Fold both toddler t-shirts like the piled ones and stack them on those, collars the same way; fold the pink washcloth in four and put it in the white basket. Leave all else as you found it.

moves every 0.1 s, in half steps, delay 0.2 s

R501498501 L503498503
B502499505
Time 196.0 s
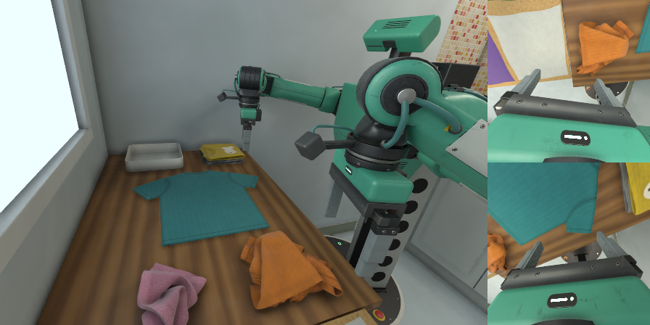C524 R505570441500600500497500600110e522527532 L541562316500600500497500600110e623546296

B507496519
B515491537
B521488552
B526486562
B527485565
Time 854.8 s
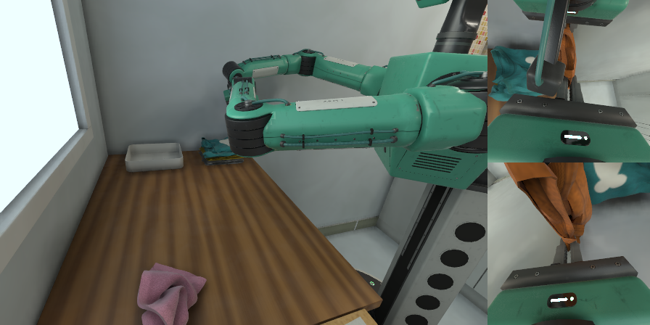C524 R498561529518584552406530484008e573500539 L506562498510566574597476508005e507534365

hold
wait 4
R493500493500498500500 L496500496500498500500
R483502489499496499500 L489502491500496500500
R477506486499494499500 L483504489500494500500
R475506486501494499500 L482508487500494500500
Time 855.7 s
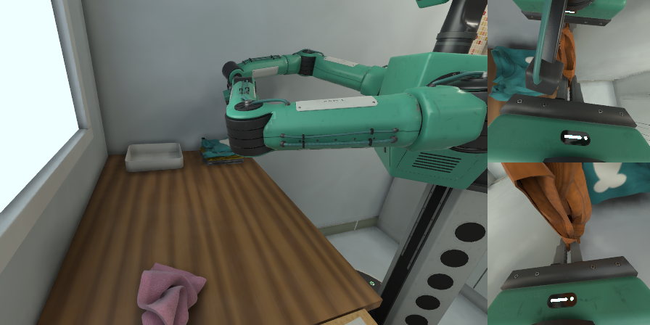C524 R497561528517584552406530482008e571501537 L505562498509566574597476510005e506534364

R472508486503492500500 L479510487500494500500
R472512486500492500500 L476512487500492500500
R470516484499494501500 L475514486500492500500
R469518486500496503500 L473518487
R469522486 L470522487500498500500
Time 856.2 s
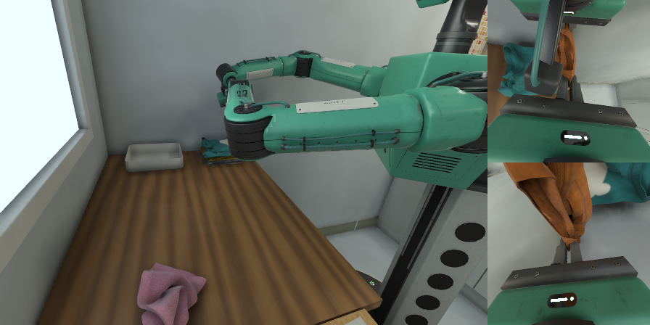C524 R489565525514584553408531476008e566503532 L499566495504567574596476516005e506535361

R470526487500498503500 L468526487499498501500
R470530487499500504500 L468530487500498503500
R472530488499500504500e473520467 L469530486499498504500
R473530487499500504500 L469530486499498504500
R473530487497500506500 L469530486499498504500
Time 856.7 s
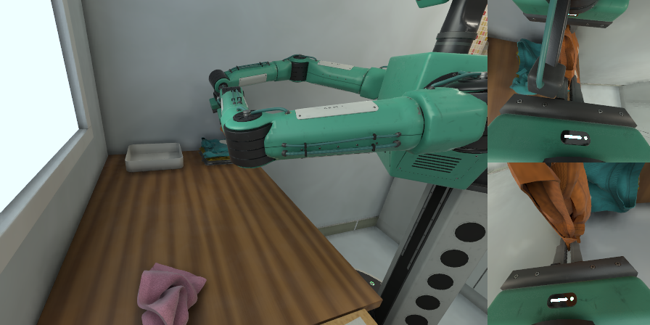C524 R480573522512585552407528475008e560508525 L490573492502567574596478518005e507539360

R475530489497500508500 L470532487497498506500
R476530490497498508500 L470528487497498506500e501506501
R477528491499498507500 L475528489497498506500e501504501
R479528490499500507500 L476528490499496507500
R482526490499498507500 L480528491499496507500
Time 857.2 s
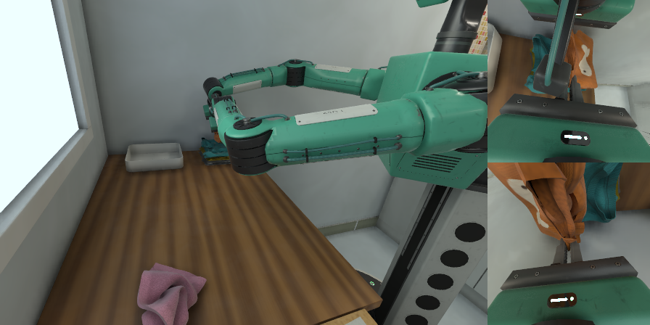C524 R474580519507586550406523474008e556513520 L483581489498569573596482520005e507541359

R486526491497498508500 L480526491497496506500
R489524494497498508500 L484524493497496506500
R489524494496498507500 L489522494499496507500
R490520496497498506500 L492520494500496506500
R493516496499498507500 L490516493499496504500
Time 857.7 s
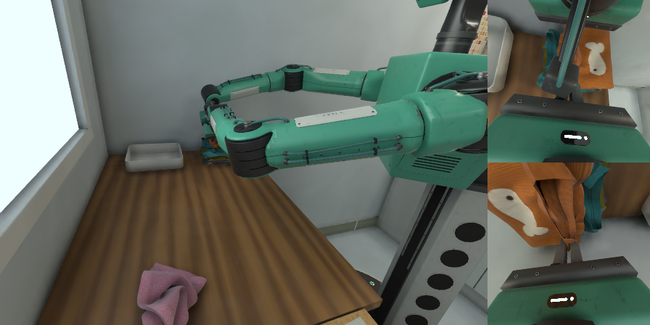C524 R469588517501588548405516472008e555518518 L477589487491570571596488523005e508543359

L496510496
R501502499
hold
hold
hold
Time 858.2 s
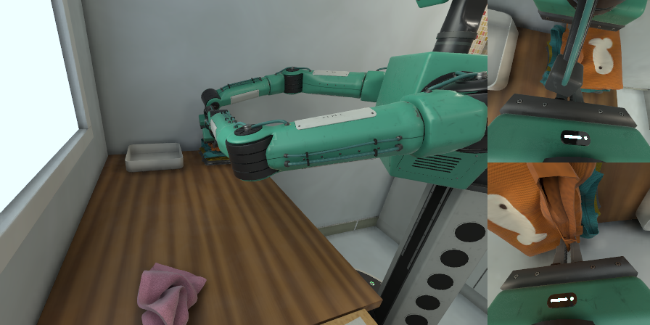C524 R467591517498588547405513472008e555519518 L476592487489570570596490525005e508544359

hold
hold
L503496500
hold
hold
hold
L501498499
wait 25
R501502499 L501500499
R501504499 L501504499
R501506499 L501508499
R501508499 L500508497
R501510499 L500508497
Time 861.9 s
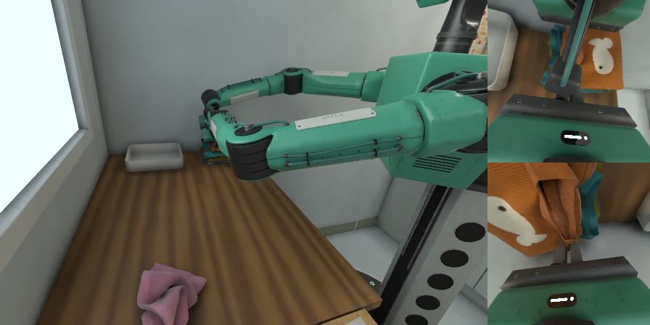C524 R467592517498588547405513472008e555520518 L476593487489570570596490525005e509545359

R500508497499500501500 L500508497
R500506497 L500508497
R501504499 L500506497
R501502499
hold
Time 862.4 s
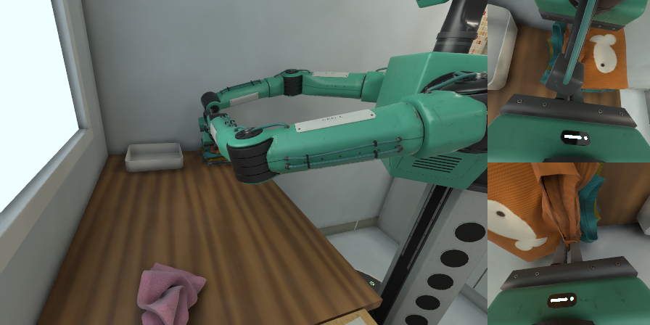C524 R467594517497588547405512472008e555521517 L475595487489570570596490525005e509546359

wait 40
R503500500500500497500 L501500499
R503500500503502494500 L501504501503504497500
R501500499504506490500 L501506501504508493500
R501502499506506489500 L500506500504510490500
R501502499504506490504 L500504497504508493510
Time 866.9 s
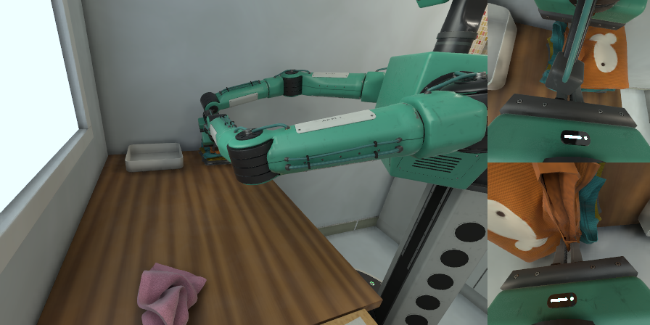C524 R467594517500588548405515473008e553522514 L475596487492570571597488523005e510548360

R499500499 L500500497503504497504
R497498497501500499505 L499500499500500500508
R499500499500500500500 L496500499
R497500497499500501504 L496500499500500500512
R494500497499498504500 L496500499
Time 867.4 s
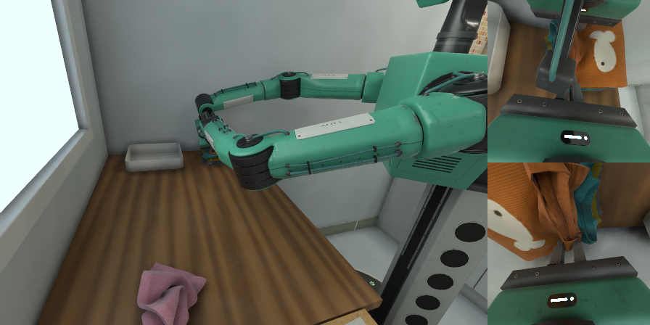C524 R466595517507586550405522476016e551524508 L474597487497568573597484519005e510550360

R496500499499496504505 L497500500500500500512
R497500497497496506500 L496500499499498501500
R497500497499498507504 L496498499499496504504
R496498499499498507500 L497498497499496504500
R496498499497498506505 L497500497499496504504
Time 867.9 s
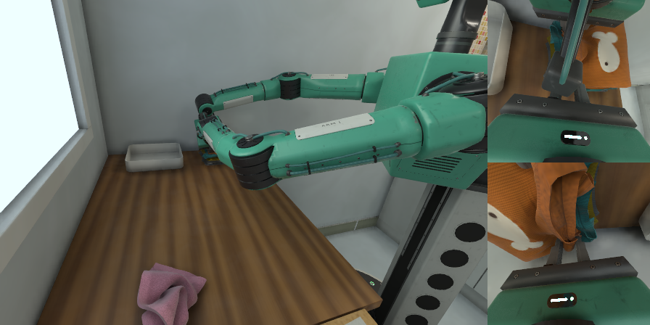C524 R464595516503587548405517474029e551524510 L472598486496569573597485520025e510550361

R497500497499496504500 L496500499499496504500
R497500497499498504505 L496498499499496504504
R497500497499498504500 L497498497499496504500
R494500497499498504504 L497498497499496504505
R496500496 L496498499
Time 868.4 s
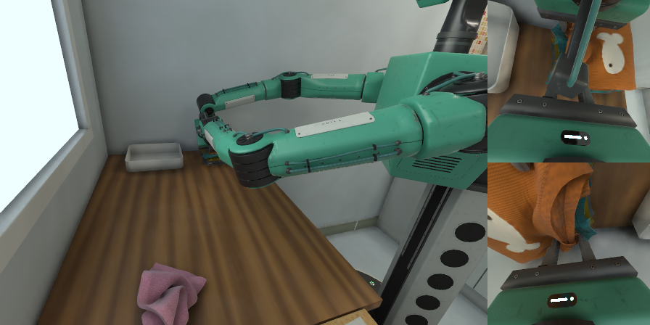C524 R463596516499588547405513472039e552524511 L471598486492569572596488523033e510549360

R496498496499498501505 L496498499499498501504
R497500497497498503500 L496500499500496503500
R496500499499498504504 L497500497499496504504
R496500499 L497500497
R497498497 L497498497
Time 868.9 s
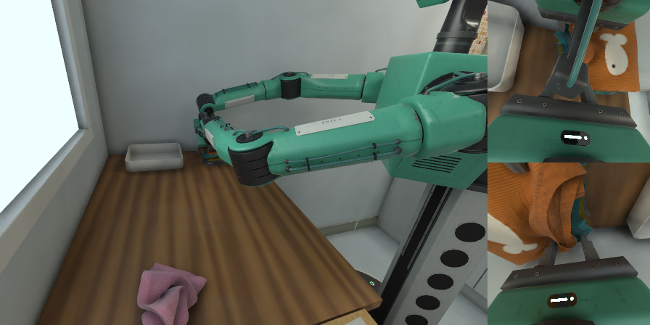C524 R461596515495589546405510470052e552524511 L470598486487570571596491526046e510548360

hold
hold
hold
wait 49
R503492497499498504497 L500492497500498503500
R504486496497498506500 L501486496497494506500
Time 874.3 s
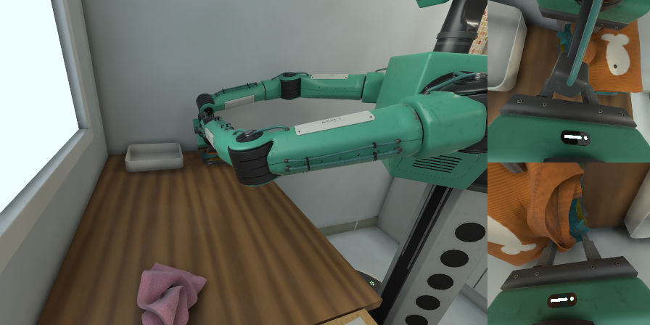C524 R461596515495589546405510470052e552524511 L469598486487570570596491527047e510548360

R506482497499498507497 L501484496497494506500
R503484497499498507496 L501486496497494506500
R500490497497496506500 L497490494497494506500
R499494496497496506500 L497492494499494504496
R496494496497496506500 L497494494499496504500
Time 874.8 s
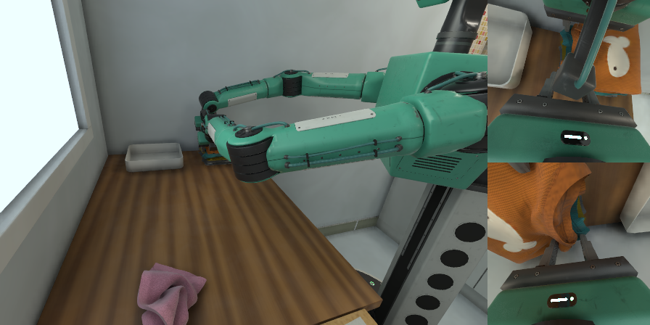C524 R461593514489589544406505467045e554522516 L468595485480571568595496531046e509545359

R492494494497498506496 L494494494499496504500
R490494493497498506500 L492494494499496504500
R489496491499498507500 L490496493499496504497
R487498493500496506500 L487498493499496504500
R487498493499496504496 L489498494499496504500
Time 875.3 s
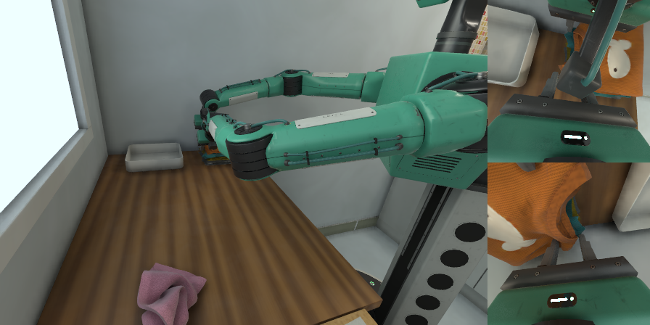C524 R458592513483589542406498465041e555522517 L466594483475571566594501535039e508544359

R484498493499498504500 L487498493499496504500
R484500493499498504497 L487498493499496504497
R483500491 L486498491
R483500491499498504500 L484498493500498503500
R486500491 L486496494500498503500
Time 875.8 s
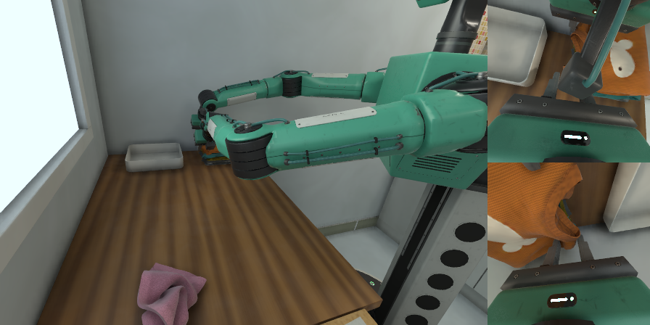C524 R454592512480589541407496463035e553523513 L462595482471571564592503538037e508544358

R489498494499498504500 L489496494500496503500
R490492496 L493492496
R493488496 L496490496
R496480496 L496482496
R497472497 L496474496
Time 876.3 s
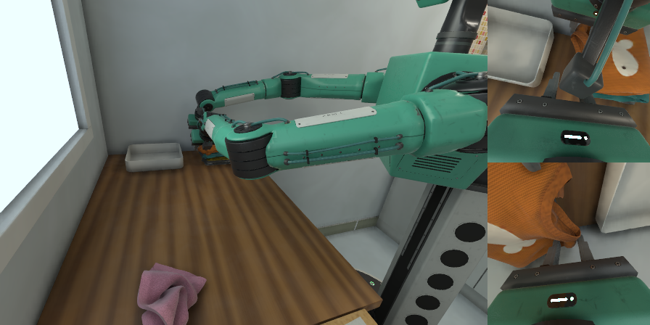C524 R450592510477589540408493462035e552523511 L459594481468570564592505540036e508543358

R496466499 L497468497
R499466499 L501468499e494480506
R501476499 L501480499
L501490499
hold
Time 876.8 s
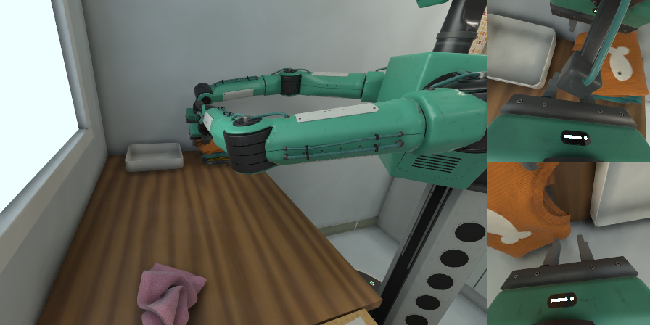C524 R449585510477589540408493462034e551520510 L458587480468570564592505540036e507539357

hold
hold
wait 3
R511494503 L511492494499502499500
R523490506501500499503 L520486489
R531488509500498497500e513484524 L526480486499504499500
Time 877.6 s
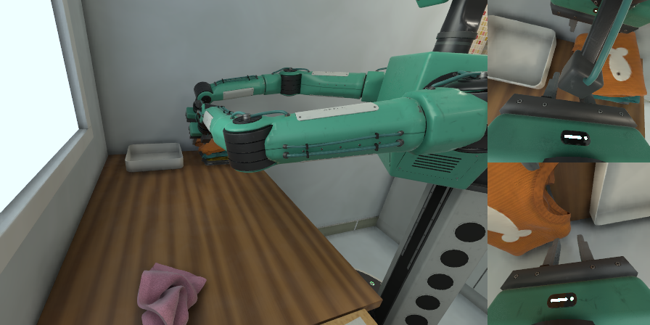C524 R450584510477589540408493462036e552520511 L459587480469571564592505539036e507539357

R537488509e517484531 L531478483500504497500
R541488510500498497500 L534476480499504496500
R542490512 L537478480499504496503
R544492513500498497500 L541480482499506496500
R547494513499498496503 L544482479499506496500
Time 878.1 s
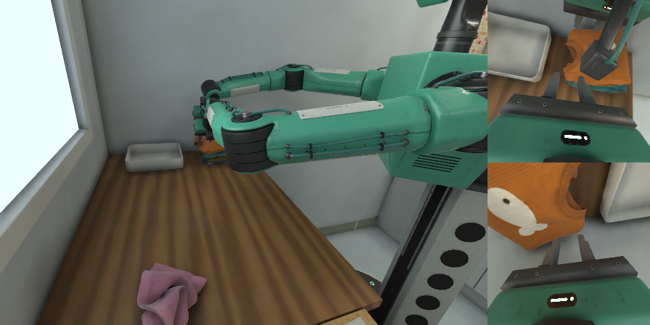C524 R459582513478589540408495460037e557516521 L467581475474572564593502536040e506536350

R548496514499496496500 L545484478499504496500
R548498514499496499500 L547486476497504497500
R549502516497496500500 L550488479496502499500
R548504514496494501500 L550488479496500499500e499490482
R547506513496494501500 L550492482e499490484
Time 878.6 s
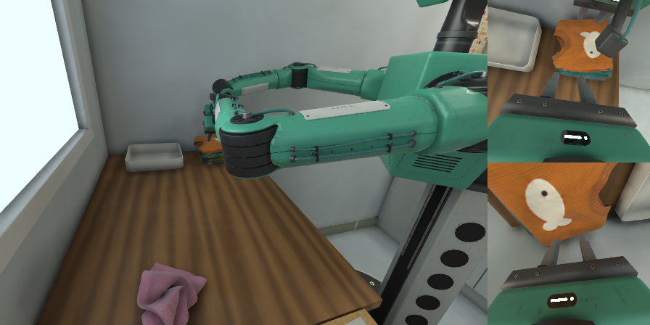C524 R470582517478590538410496457040e566514533 L478578470477574563594501533039e506535343

R545508514496494501500 L547492482496500499500
R541510513497494503500 L545494483
R538512510499494501500 L544496485
R534512509497496500500 L540498486499502499500
R528510509497496500500e520500517 L533498487
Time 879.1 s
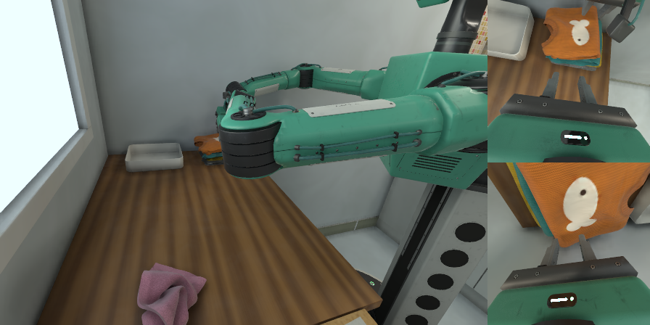C524 R481585520474591534412493453040e576515544 L490577466478576561594501533039e506533339

R518504504 L518498493499500499500
hold
L501498499
hold
R501498499500500500497
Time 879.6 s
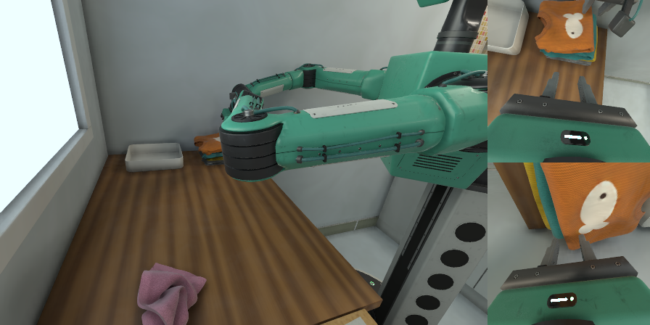C524 R485586522474591532413492451040e580515546 L494577464478577561594500533039e506533338

R501504499
R501512499501502499497
R501518499
R501518499501502499497
R503518500500500497500
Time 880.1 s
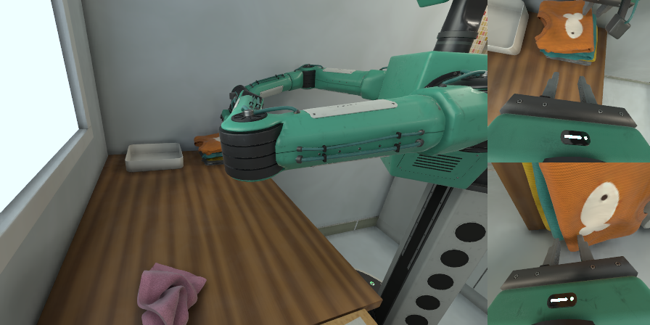C524 R485589522475591533413493452031e579516546 L494577464479577561594500533039e506533338

R501518499501500496500
R501516499
R501512499501502499500
R503508500501502499500
R501506499
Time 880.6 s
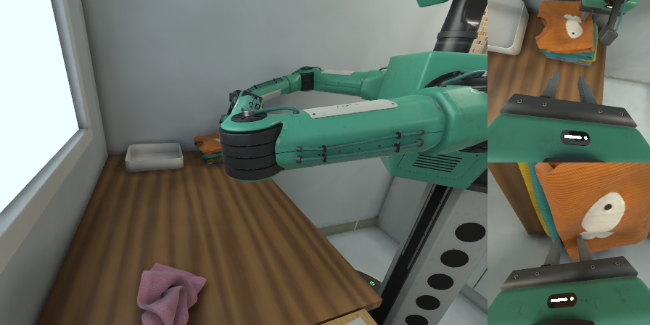C524 R485594522477591534412496452031e577518544 L494576464479577561594500533039e506533338

hold
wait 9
R503498500500500500493
R503500497
R503500497501500499487
R501498496
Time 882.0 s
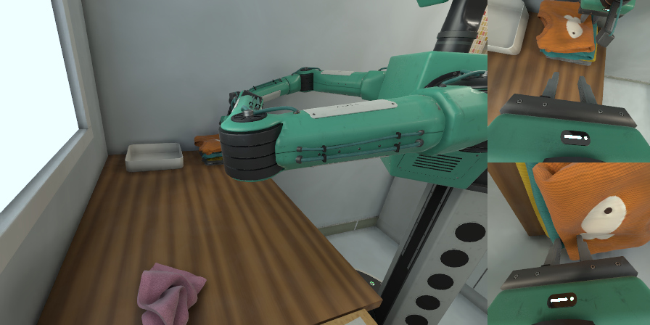C524 R485595522478591534412496453031e577519544 L494576464479577561594500533039e506533338

R500496497500500500489
R499498499
R499498499500500500494
hold
R499498496
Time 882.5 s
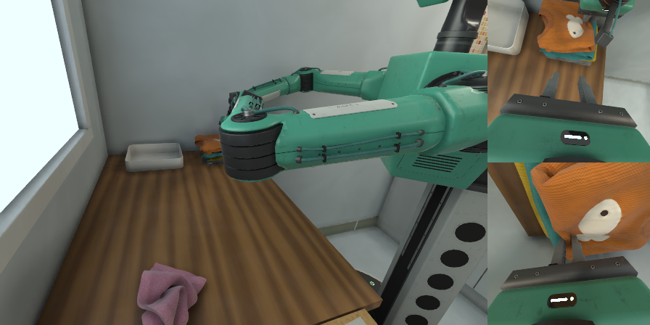C524 R485595521478591534412497453007e576519543 L494576464479577561594500533039e506533338

R499498499
R499498499
hold
hold
hold
R503496500501504499500
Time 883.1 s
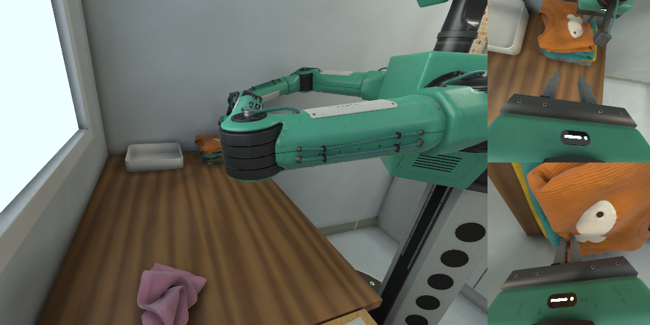C524 R484595521478591534412497453007e576519543 L494576464479577561594500533039e506533338

R503492500501506499500
R506490500501506499500
R510490501503508497500
R514494500503508494500
R517496500503510494500
R521496502501510496500
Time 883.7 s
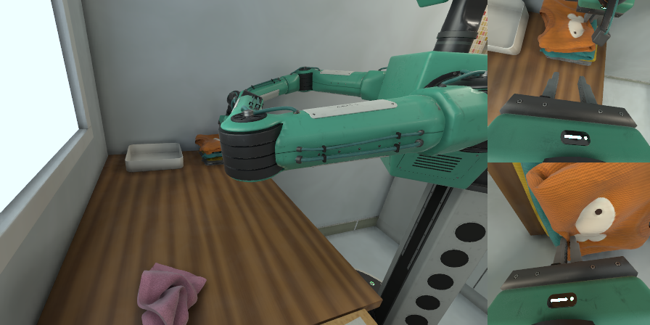C524 R485593521482591537409500458007e575518542 L494576464479577561594500533039e506533338

R523496503501510496500
R520498503501510496500
R516500502503508497500
R511502500501506499500
R508504500
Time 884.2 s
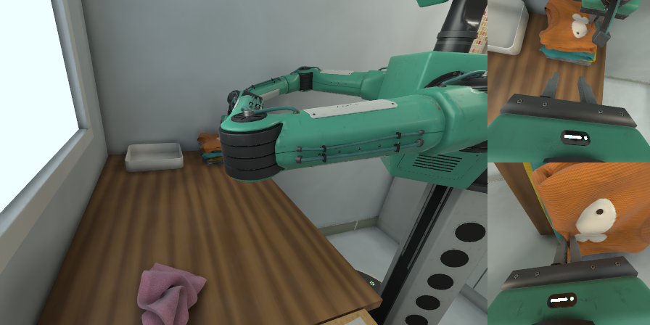C524 R490593522490591539406504466007e575518542 L494576464479577561594500533039e506533338

hold
hold
hold
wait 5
R506498500
R507498501501500499513
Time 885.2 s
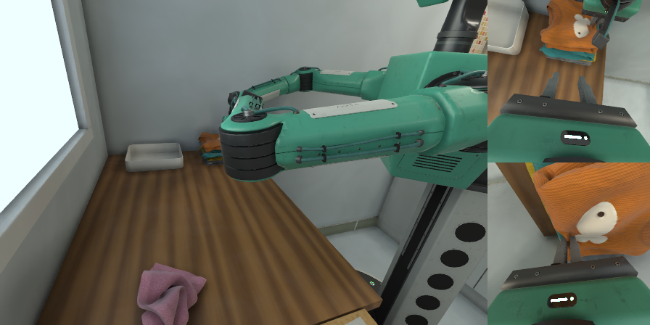C524 R491594522491591540406505467007e575518543 L494576464479577561594500533039e506533338

R508496503
R507494501500502497508
R507494501
R506494500
R508490500501500499500e497492497 Le500504503
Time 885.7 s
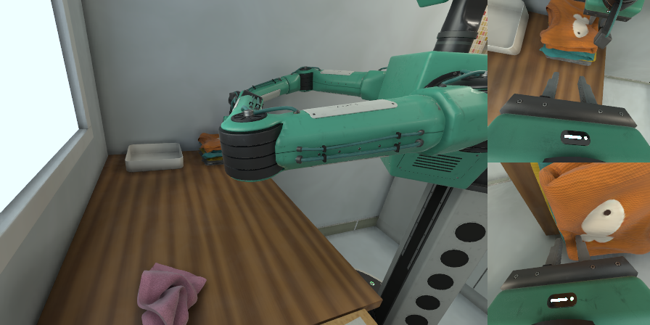C524 R492593523492591540405506468028e576518543 L494576464479577561594500533039e506533338

R508486500e493490496
R504482499500502497500
R504482499501502496500
R500476497501502496500
R501472496
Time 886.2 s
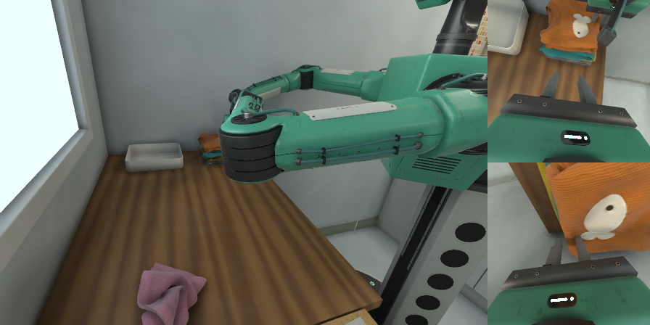C524 R493590523495591541405508469028e576516543 L494576464479577561594500533039e506534338

R500466494501502499500
R499464493503502497500
R496460493501502496500
R494460491501502496500
R499472493
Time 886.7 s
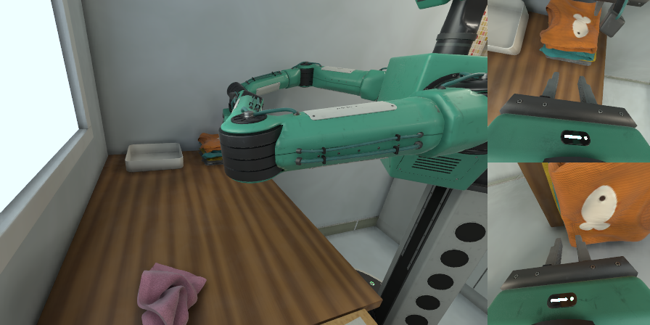C524 R493582522498591542405512470028e574512542 L494576464479577561594500533039e506534338

hold
hold
hold
hold
B500500503
R501498499 B500501512
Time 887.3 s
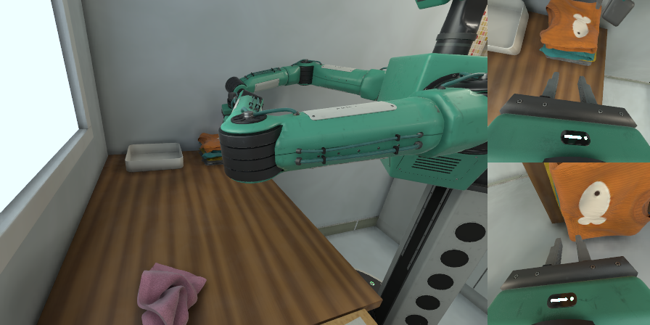C524 R492579521499590543405513471028e574511541 L494577464479577561594500533039e506534338

B500502526
L501498496500500500500 B499502540
B499503552
B499504562
B499505569
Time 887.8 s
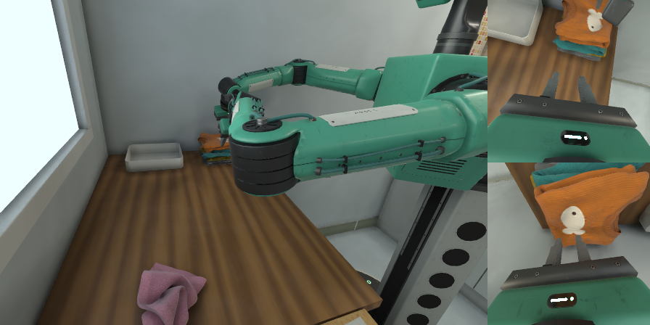C524 R480579504494591542409513461028e559511532 L488577447472577558590500543039e514534323

B499504574
B499504577
B499505576
B499505574
B499504566
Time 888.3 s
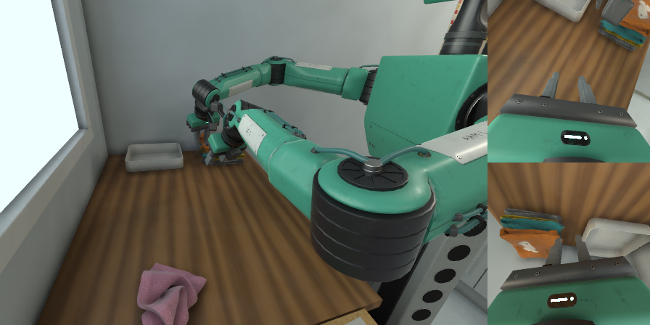C524 R458579450483591539424513436028e527511503 L482577398456577547574500568039e540534290

B499503558
B499503549
B499502536
B500502521
hold
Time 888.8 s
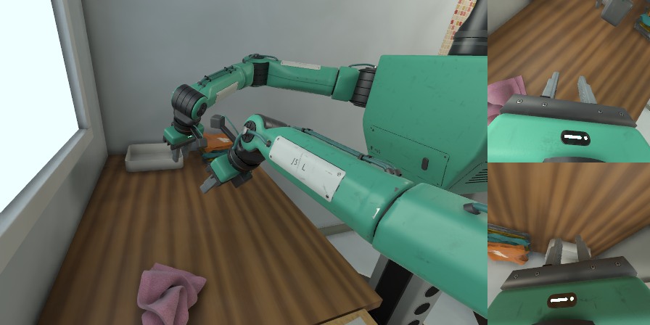C524 R452579417476590535436513424028e510511478 L485576370449577539561500579039e564534270

hold
hold
hold
hold
hold
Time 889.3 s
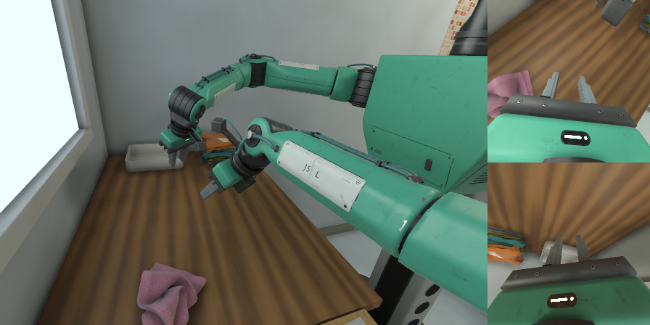C524 R452579414476590535437513423028e509511476 L485577368449577538560500580039e565534269

hold
R503498500499500499500 L499498499497506500500
R504498499 L496498496496512499500
R504500496496500499500 L493498493494516497500
R506500494494500497500 L493500490493518499500
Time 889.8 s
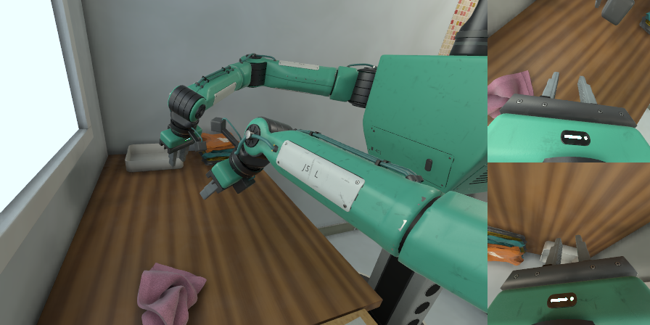C524 R452579414476591534437513423028e509511476 L484577367451578540564501577039e565533269

R507500496494500497500 L493500490493520499500
R507500496494500497500 L492500491493520499500
R506500494494500497500 L490500490492522497500
R506500494494500497500 L489500489492524497500
R506500494494500497500 L490500487492524497500
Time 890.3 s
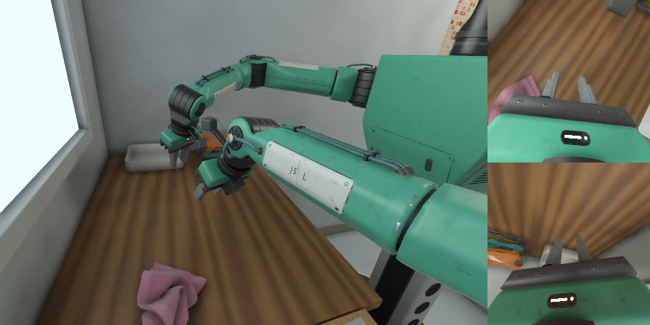C524 R453580413479593530438510423028e509512477 L482577365460581542576505565039e564531270

R506498494494500497500 L490500487492526497500
R506498494494500497500 L490500487490526496500
R507500496493500496500 L490500487489528497500
R509500494493500496500 L490502487489528497500e483492523
R507500493493500496500 L489502486489528497497e481490524
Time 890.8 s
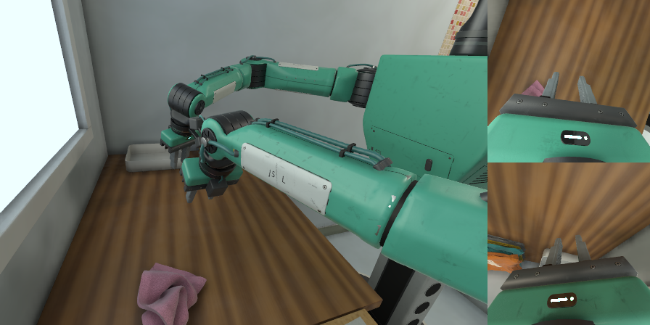C524 R454580411482595524438508422028e509513478 L478578361473586543590506544039e561529273

R507500493492500497500 L489502483489530497500e479490527
R507502493492502497500 L490504484489530497500
R507500493493500496500 L489502486487530496500
R509500492493500496503 L490502484487532496500
R509500494492500494500 L489502483489532497500
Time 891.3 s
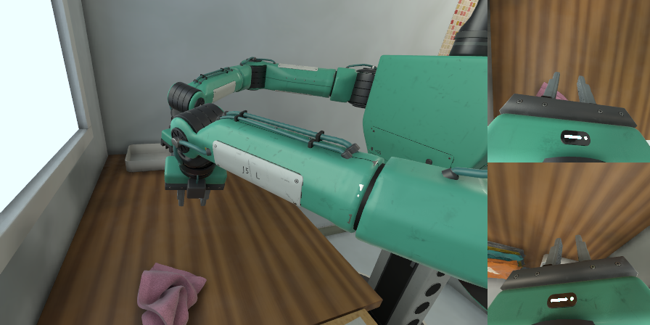C524 R456581409486597517438505422028e510514480 L474579357489592538599506515036e557527279

R509500494492500494500 L492504483489532497500
R507498493492500497500 L490504482487532498500
R507498490492500497500 L489504483487532501500
R509500492493500496500 L489506483489530506500
R509500492492500494500 L489506483489530508500
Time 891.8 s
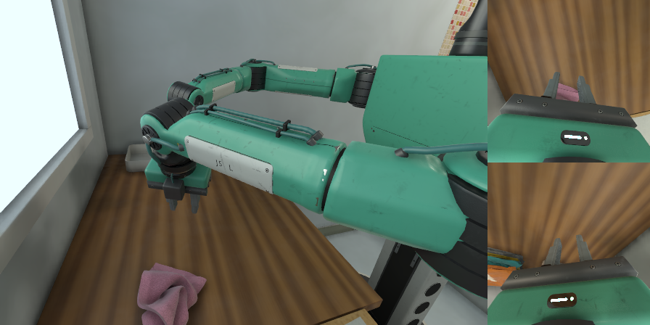C524 R457581408489599510438501421031e510516482 L471580353500595530599504487036e552526288

R509500492492500494500 L487508482489532508500
R507500493493500496500 L487510484490530507500e489494525
R507500493493500496500 L490512484490530507500
R507500493492500497500 L490512484489530508500
R507500493492500497500 L490514484489530508500
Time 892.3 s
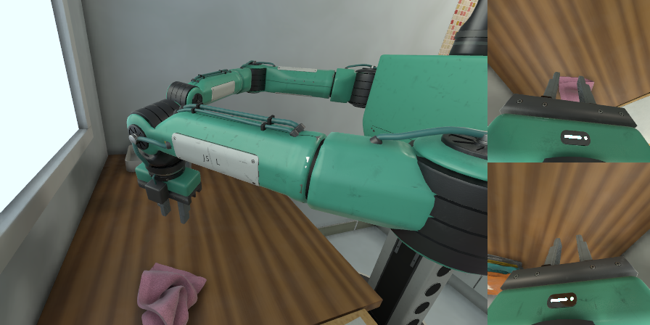C524 R458582406494600503438499421031e511517483 L468583349501598521591508460036e550524292

R507498493493502496500 L490514484490528507500
R507498493493502496500 L490514484490528507500
R507500493493500496500 L492516486490528507500
R507500493493500496500 L492516486490526507500
R507500493494500497500 L493514487491524506500
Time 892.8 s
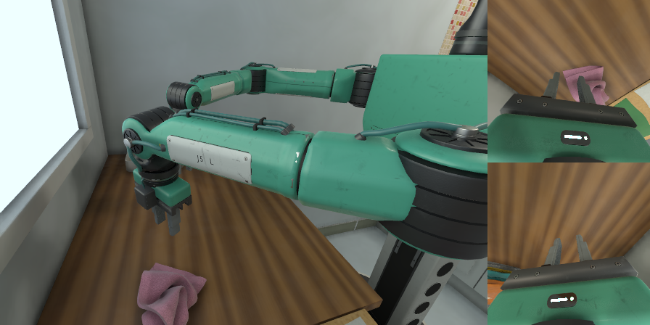C524 R460582404497600497438496422031e511519484 L464587345499599512577508436036e548525296

R507498493494500497500 L493514487493524507500
R507498493494500497500 L493514487493524507500
R506498494494500497500 L494514489493522507500
R506500494494500497500 L496512490491520506500e493496513
R507500496494500497500e499502499 L496512490493520504500e496500513
